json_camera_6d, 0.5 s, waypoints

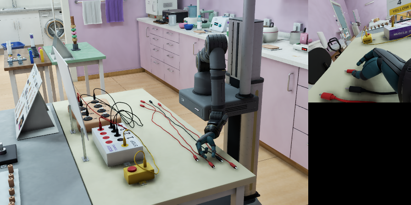R 213 207 1370, 20 74 -64, -98 11 -18, 10, tips 12 23 104, 13 56 105, 5 36 62. Base. Camera 1456, -4 -94 -34
{"arm": {"position": [0.213, 0.207, 1.370], "rotation": [0.066, -0.667, -0.742, -0.977, 0.107, -0.184], "gripper": 0.010, "thumb": [0.012, 0.023, 0.104], "index": [0.013, 0.056, 0.105], "middle": [0.005, 0.036, 0.062]}, "base": [0.000, 0.000, 0.000]}

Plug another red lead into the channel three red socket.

{"arm": {"position": [0.218, 0.231, 1.351], "rotation": [0.051, -0.721, -0.691, -0.977, 0.107, -0.184], "gripper": 0.010, "thumb": [0.012, 0.023, 0.104], "index": [0.013, 0.055, 0.105], "middle": [0.005, 0.037, 0.061]}, "base": [0.000, 0.001, 0.000]}
